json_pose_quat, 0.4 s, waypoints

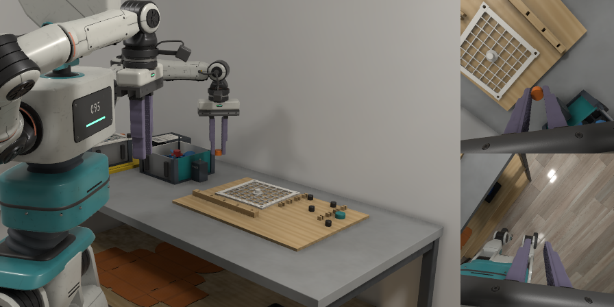R 330 -174 1189, 0 0 -100, 0 -100 0, 26. L 295 582 984, 1 -1 -100, -93 -36 0, 23. Base. Camera 761 -1284 1521, -21 94 -27, 97 23 2
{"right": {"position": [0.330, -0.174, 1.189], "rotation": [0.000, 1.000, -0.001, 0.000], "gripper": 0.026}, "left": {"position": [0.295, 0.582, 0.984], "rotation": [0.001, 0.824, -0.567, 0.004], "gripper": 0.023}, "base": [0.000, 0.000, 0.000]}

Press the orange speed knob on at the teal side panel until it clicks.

{"left": {"position": [0.221, 0.649, 0.982], "rotation": [0.002, 0.894, -0.449, 0.001], "gripper": 0.000}}
